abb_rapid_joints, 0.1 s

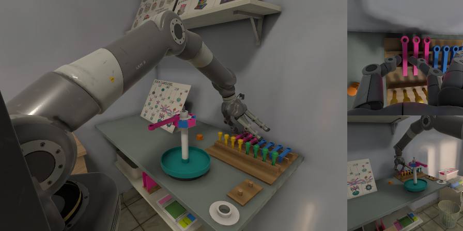R joints 39 59 -10 61 -19 48 98, 601 -597 73, 9 -38 -92, -86 -50 12, 19, tips 0 -22 175, 30 123 158, 0 20 178, -30 122 160. Torso joints 696. Base. Camera -177 -198 444, 94 -9 -33, -11 -99 -4
MoveAbsJ [38.9,59.1,-9.6,61.0,-18.9,47.9,97.5], vmax, fine, tool0;
g_MoveTo 18.7;
Set_thumb [0.0,-22.1,175.4];
Set_index [30.3,123.2,158.4];
Set_middle [0.0,19.9,177.6];
Set_ring [-30.3,121.9,159.5];
Set_torso [696.2];
Set_base [0.0,0.0,0.0];

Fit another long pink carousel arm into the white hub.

MoveAbsJ [38.9,60.4,-9.6,60.9,-18.4,46.6,98.3], vmax, fine, tool0;
g_MoveTo 18.9;
Set_thumb [0.0,-22.3,175.3];
Set_index [30.3,125.4,156.8];
Set_middle [0.0,20.0,177.5];
Set_ring [-30.3,126.0,155.5];
Set_base [-0.1,0.0,0.0];
